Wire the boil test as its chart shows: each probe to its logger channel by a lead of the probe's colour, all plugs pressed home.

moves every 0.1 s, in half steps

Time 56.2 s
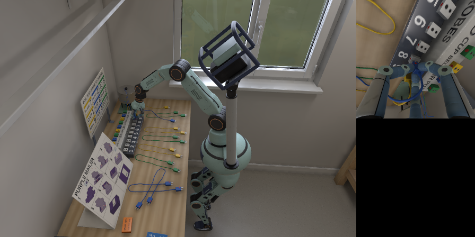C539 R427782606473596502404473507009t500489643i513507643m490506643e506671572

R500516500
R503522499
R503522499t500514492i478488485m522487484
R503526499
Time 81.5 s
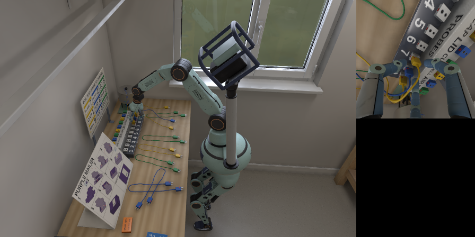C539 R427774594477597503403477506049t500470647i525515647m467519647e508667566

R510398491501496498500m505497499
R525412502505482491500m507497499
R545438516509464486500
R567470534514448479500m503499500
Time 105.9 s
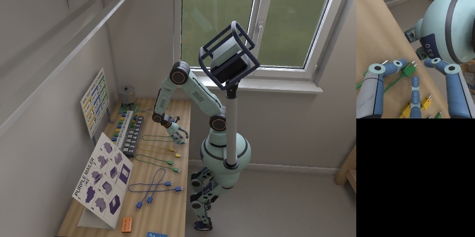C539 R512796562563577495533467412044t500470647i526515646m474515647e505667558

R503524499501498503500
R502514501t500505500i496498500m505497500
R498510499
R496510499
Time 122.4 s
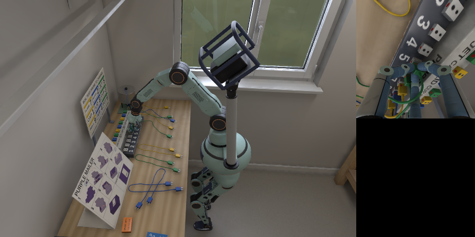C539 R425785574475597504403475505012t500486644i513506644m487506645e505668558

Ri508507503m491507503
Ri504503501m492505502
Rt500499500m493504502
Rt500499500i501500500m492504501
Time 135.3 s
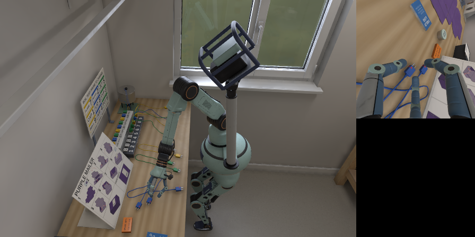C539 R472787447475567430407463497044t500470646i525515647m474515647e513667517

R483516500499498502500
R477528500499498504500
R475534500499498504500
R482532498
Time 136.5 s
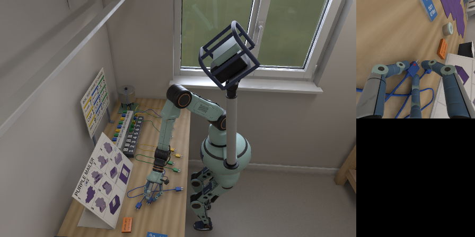C539 R466797447475566429408461496026t500478645i517510646m482511645e504676513

Rt500510496i486491493m514492493
Rt500497502i505503502m496501502
Ri503502504
Rt500496502m494499502
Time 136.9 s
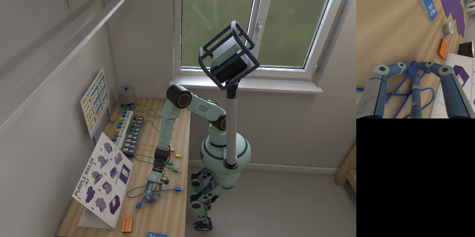C539 R466797447475566429408461496025t500479646i515509646m481513647e504676513

R502500501
Ri497498501
Ri496498500
Ri496498500
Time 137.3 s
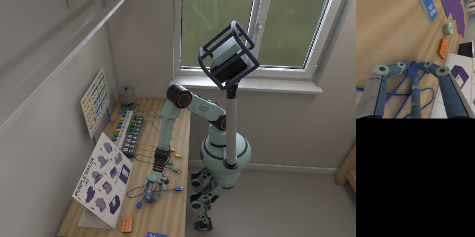C539 R466797447475566429408461496023t500478646i512507647m480512647e504676514

Ri495497500
hold
Ri496497500
Ri495497500
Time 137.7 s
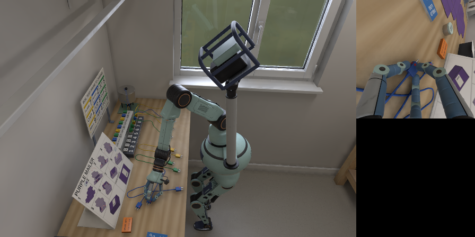C539 R466797447475566429408461496020t500478646i507504647m480512647e504676514

Ri495497500
Ri495497500
Ri495497500
Rt500504499i494496496m506496498
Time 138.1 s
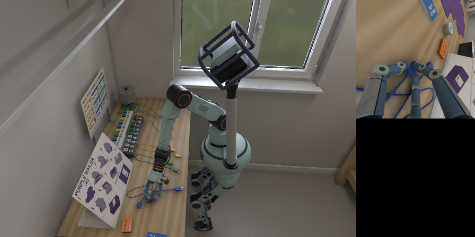C539 R466797447475566429408460496016t500478646i503502648m480512647e504676514

Rt500505499i493496495m508495497
R500500500t500506498i493496494
R500496500t500505498i492496495m508495497
R500494500t500506498i492495495
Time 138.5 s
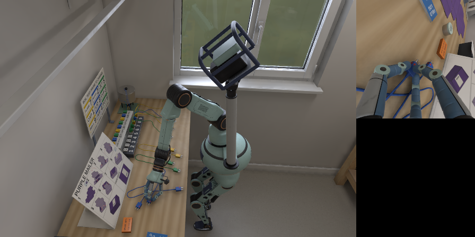C539 R466797447475566429408461496012t500480646i501500645m482511646e505675514

R500488500t500507498i492495495m509494496
R500484500t500508497i491495494m510493495
R500486500m511493495
R500492500
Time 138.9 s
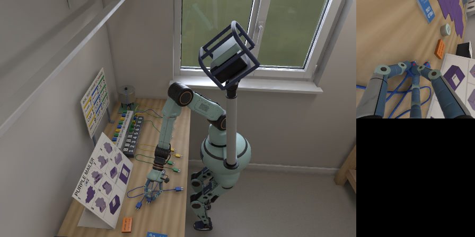C539 R466794447475566429408461496012t500480646i499499645m482511646e506673515

R498496499
hold
hold
hold
R500506500
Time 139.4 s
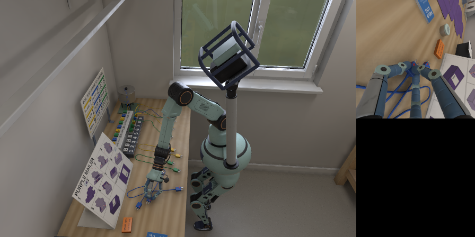C539 R466794447475566429408461496012t500480646i499499645m483511646e506673515

R500512500
R500514500t500507497i493497495m509494495
R500514500499500502500t500505498i495497497m507495497
R501508498502500507500t500502499i498499499m502498499
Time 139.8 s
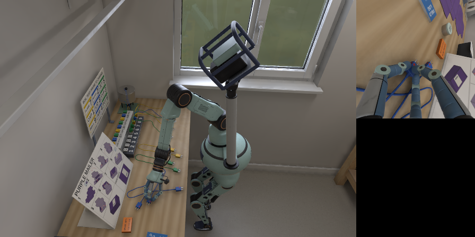C539 R466797447474565429409459496012t500480646i499499645m482511646e505675514

R501502496505500510500t500499500i501500500m499501500
Rt500497500i503502500m497501500
Rt500495500i505503500m496502500
Rt500488500i523513501m490505500
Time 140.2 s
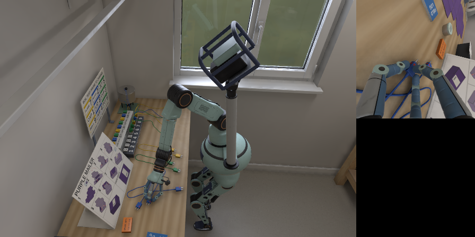C539 R466797447471566430410456496018t500476646i502501644m479513647e506675513

Rt500492500i522513502m492504500
Rt500492501i519511502m497501500
Rt500494501m502499500
R502502501t500501501i500500501m504497500
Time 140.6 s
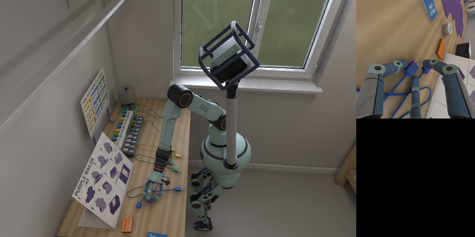C539 R466796447471566430410456496040t500472645i523513647m475515647e506675513

R504504501t500502501i498499500m504497500
R506506502m504497500
Rt500503501
Rt500502500i494497498m505498498
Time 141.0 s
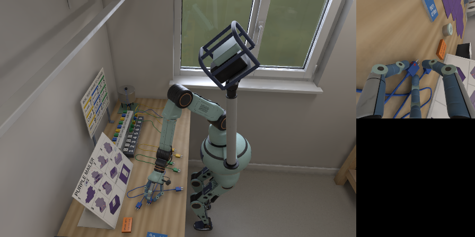C539 R467797447471566430410456496032t500476646i521512647m479512647e506675513

Rt500505498i489494496m509495496
Rt500509496i484491493m514492493
hold
Rt500504499i497498499m504496499
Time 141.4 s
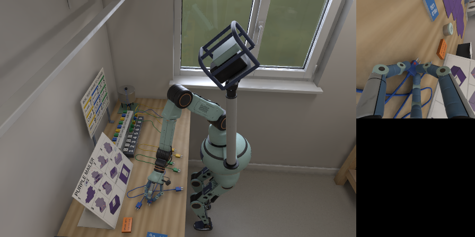C539 R467797447471566430410456495015t500479645i506504641m486511644e505675513

Rt500503499i503502502m499495500
Ri505503503
Rt500504499i502501502m501494499
hold
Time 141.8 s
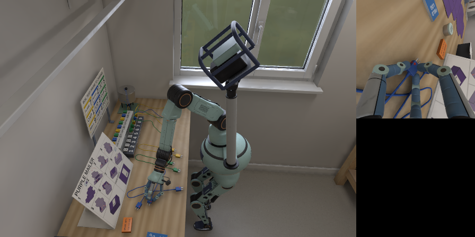C539 R467797447471566430410456495019t500479645i510506643m483511645e506675513

hold
hold
Ri499500500m505494498
hold
hold
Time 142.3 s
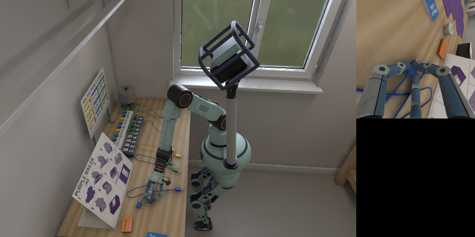C539 R467797447471566430410456496019t500479646i509506644m483510646e506675513

R500496500
R501486503
R505466510
R507444522
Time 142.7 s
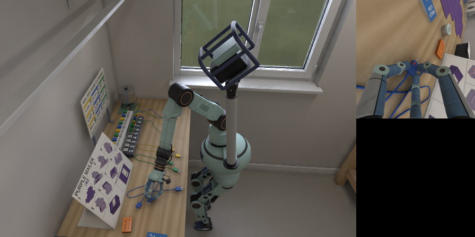C539 R467794448471566430410456496018t500478646i509506644m484510646e508672514

R512418538
R517402555
R521392569t500506498i499499499m504493497
R523388574t500507497i497498498m506492496
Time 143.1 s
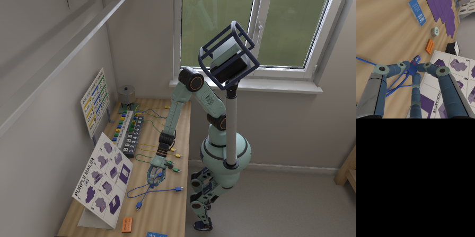C539 R471773459471566430410456496018t500478646i509506643m484510646e522657529

R521388573t500509497i496497497m507491495
R519388572498500499500t500510496i495497497m509490494
R518388565494502498500t500511496i495497498m510489494
R514390551491502497500t500512495i495497497m512488492
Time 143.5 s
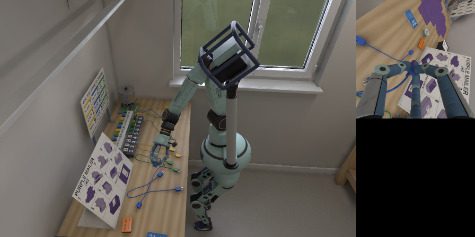C539 R475749474470564429410456497014t500479646i504502640m484510645e546646545

R499392515487496495500
R481392474486488493500i498499499m511487493
R466394444488482492500m510486493
R462394427490476492500
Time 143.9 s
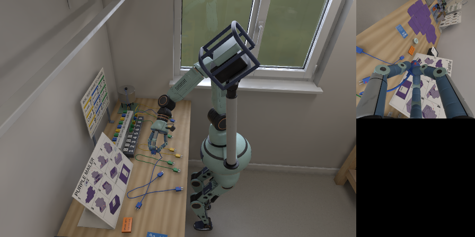C539 R473726471478558422409459495010t500480646i501501639m485511645e555644548

R460396421493476495500
R460394421497476497500
R460394419501478498500m509485493
R460392419504482499500
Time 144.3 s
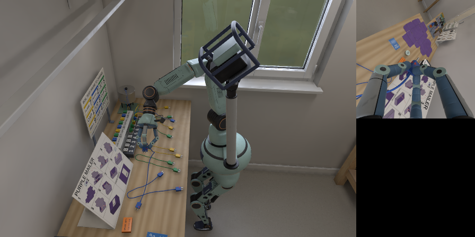C539 R465702454494558419410462479010t500480646i501501639m485511645e543646543

R460394419508486503500
R462394419509490505500
R463394417507496509500
R464394420507500511500
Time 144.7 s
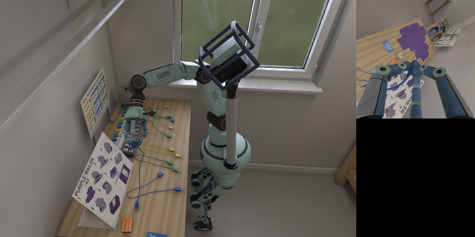C539 R457680437498564423413462469010t500480646i501501639m485511645e530653531

R473408442505504510500
R487424470506508508500t501511495m508484493
R507450517508510503500
R522476558510512495500t501509496i502501501m506486495
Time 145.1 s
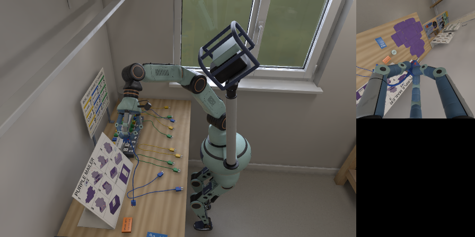C539 R454664431492569428413459471011t500480646i501501639m484510645e523658522

R533490581511512491500t501505498i507504504m502491498
R536496591512510489500t501505498i508504504m502492498
R536498591512510489500t501507497i504503502m505492496
R536498591513512492500t501508497i500500499m508491495
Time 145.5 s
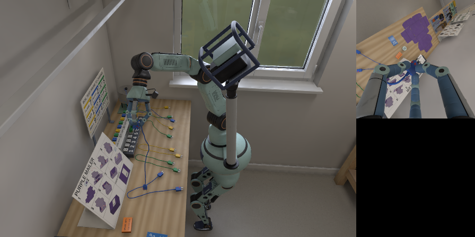C539 R461663450491575435408468476017t500479646i507504642m482509646e534650533

R538498591513514492500t501509497i496498498m511490494
R538498591513514492500t501510496i495497497m512489493
R537498589511516493500t501512495i495497497m513488492
R535498588511516493500t501512495
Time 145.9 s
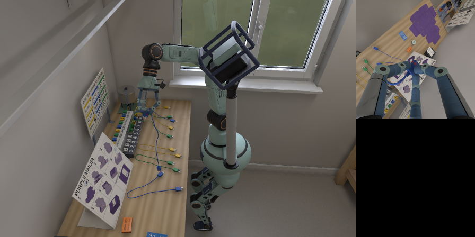C539 R469663470488580442405474484013t500479646i503502640m484510646e547645544

R535498588513518494500
R537498589513518494500t501511495m510486493
R538498591510520495500
R536498591510522495500
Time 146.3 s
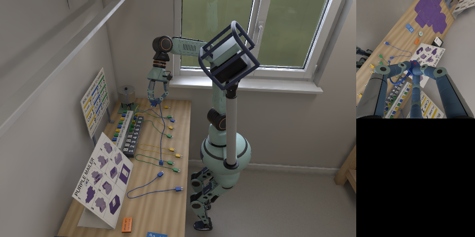C539 R477663489484585450402479496011t500480646i501501638m485511645e561644551

R536498591510524495500
R537498589511526498500
R537498589511528498500
R536498591511530498500
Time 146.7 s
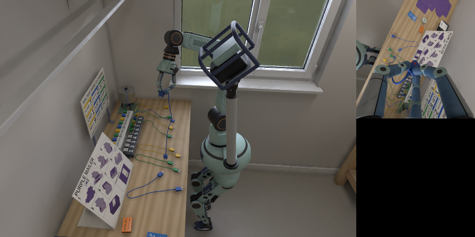C539 R485663509477588459403481513011t500480646i501501638m485511645e575644554

R536498591511534498500
R535498588510536497500t501511495m509485493
R536498591510538495500
R534498590512540496500
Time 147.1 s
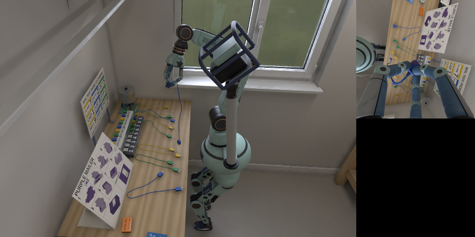C539 R493663529470591472409481537011t500480646i501501638m485510645e588646549

R534498590512544496500
R534500590512548496500t501512495m509485493
R533500588512548496500
R530506584511546493500
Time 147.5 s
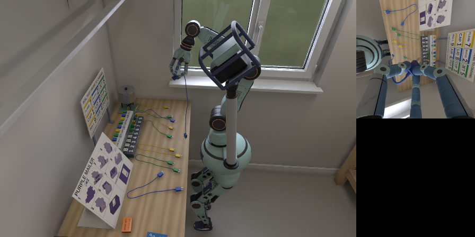C539 R500663548465593490426480564011t500480646i501501638m484510646e595648538

R513524566508538494500
R491540545508526496500
R462550525505514498500
R437552510
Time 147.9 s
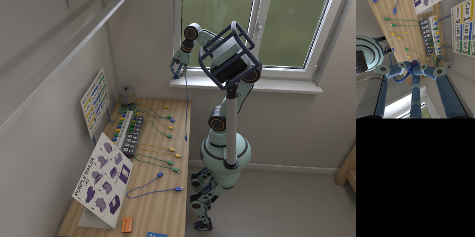C539 R499671559467594500440479577011t500480646i501501638m484510646e593648534

R420550504t501512494m508485493
R412548503
R410556503
R411568501500498500500t501511495
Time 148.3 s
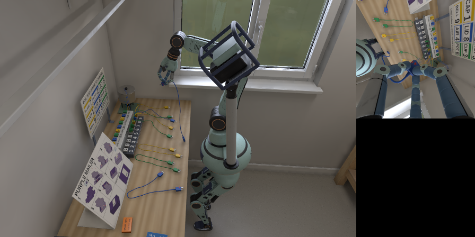C539 R481682560468595501440479577011t500480646i501501638m484510646e583645542

R415584500503492497500
R417596501509484493500
R421602502519468483500
R423604501526452473500
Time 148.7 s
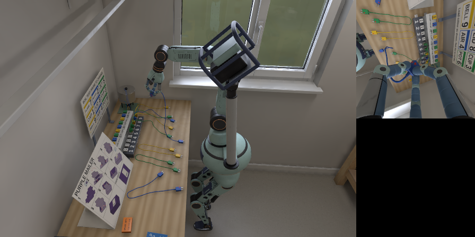C539 R463702560475597504429479567011t500480646i501501638m484510646e564643547

R422606499531444466500
R421608496534438463500
R421606496534436463500
R418602497533438465500
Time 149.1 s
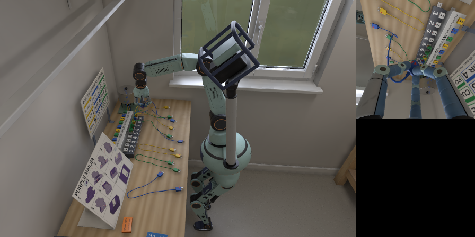C539 R447724560496598522404491525011t500480646i501501638m484510646e535649548

R407598500535436467500
R396592500534438469500t501512494m508485493
R392586501535440472500t501512494
R398580501532446475500t501512495
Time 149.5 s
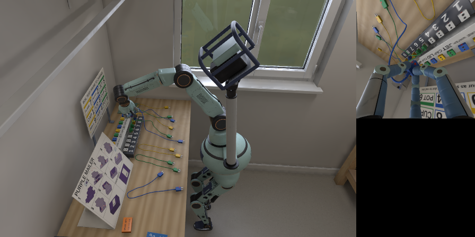C539 R426744561504588546403515480011t500480646i501501638m483510646e506666542

R437550499520466486500t501511495
hold
R499498502
Rt501507497i505503503m506490496
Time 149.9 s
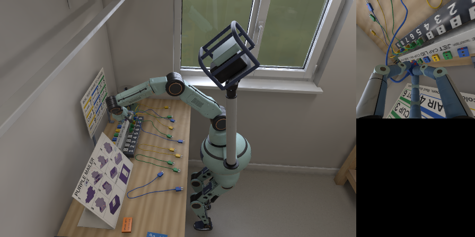C539 R418750561502584554408523468012t500480646i501501638m483509646e498674539

R498500499501500503500t501504499i508505505m503494498
R483512500504494499500
R449544501511482491500t501505498
R425570502515478488500i502501501
